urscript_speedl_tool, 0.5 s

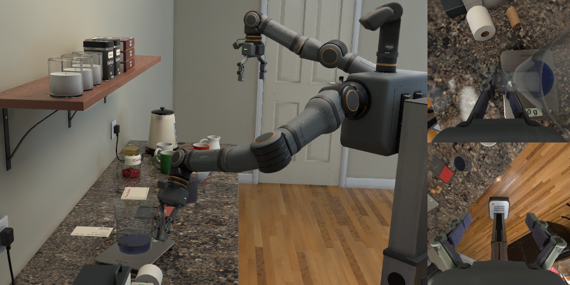R 154 259 2078, 0 100 0, 74 0 68, 106. L -136 635 1453, -26 82 -51, -92 -4 40, 8. Camera 735, 1 24 97, 100 -3 0

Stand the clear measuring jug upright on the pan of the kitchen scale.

speedl(in_tool([-0.002, 0.001, 0.000, 0.00, 0.00, 0.00]), a=5) # right
rq_move(0) # right
speedl(in_tool([-0.011, -0.001, 0.018, 0.00, 0.00, 0.00]), a=5) # left
rq_move(255) # left
